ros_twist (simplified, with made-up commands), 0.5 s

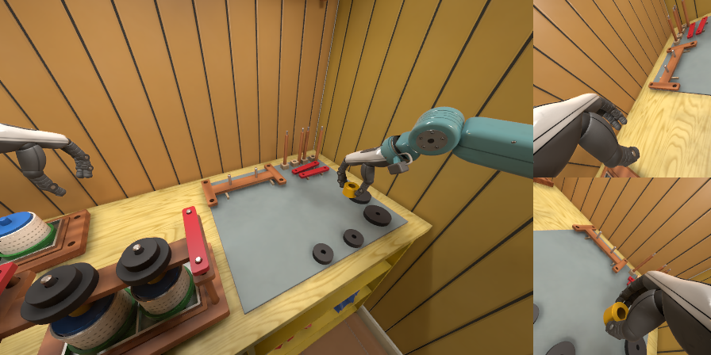R 540 -303 163, 0 0 -100, 92 39 0, 31, tips 16 23 125, 21 69 126, 4 69 125. L 541 349 255, 1 1 -100, -99 13 -1, 44, tips 15 -18 124, 21 -77 125, 4 -77 125. Base. Head -8 36. Camera 188 -15 479, 80 -11 -59, -14 -99 0

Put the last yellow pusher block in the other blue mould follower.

right_twist: {linear: {x: 0.000, y: 0.000, z: 0.000}, angular: {x: 0.00, y: 0.00, z: 0.00}}
right_gripper: {position: 0.016}
right_thumb: {thumb_x: 0.000, thumb_y: 0.000, thumb_z: 0.000}
right_index: {index_x: 0.000, index_y: 0.000, index_z: 0.000}
right_middle: {middle_x: 0.000, middle_y: 0.000, middle_z: 0.000}
left_twist: {linear: {x: 0.000, y: 0.000, z: 0.000}, angular: {x: 0.00, y: 0.00, z: 0.00}}
left_gripper: {position: 0.044}
left_thumb: {thumb_x: 0.000, thumb_y: 0.000, thumb_z: 0.000}
left_index: {index_x: 0.000, index_y: 0.000, index_z: 0.000}
left_middle: {middle_x: 0.000, middle_y: 0.000, middle_z: 0.000}
cmd_vel: {linear: {x: -0.030, y: 0.094}, angular: {z: 0.450}}
head: {pan: 0.00, tilt: 0.00}
